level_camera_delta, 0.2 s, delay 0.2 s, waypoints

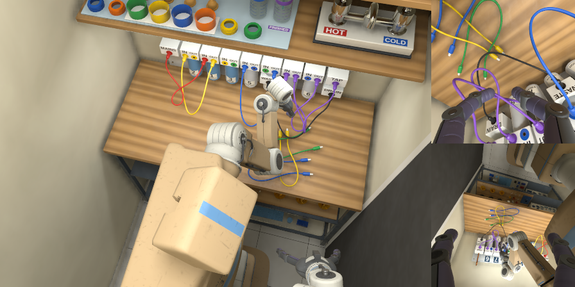R 180 1086 195, 2 87 48, -100 0 3, 126, tips 0 -74 146, 0 74 147. L 193 1391 807, 17 96 22, -64 -6 77, 23, tips 0 20 146, 0 -19 147. Base. Camera 1622, -5 90 43, 100 6 0

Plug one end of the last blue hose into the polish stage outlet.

R499499500500500500500t500500500 L504499494500500500501t500499500i500501500 B500500500
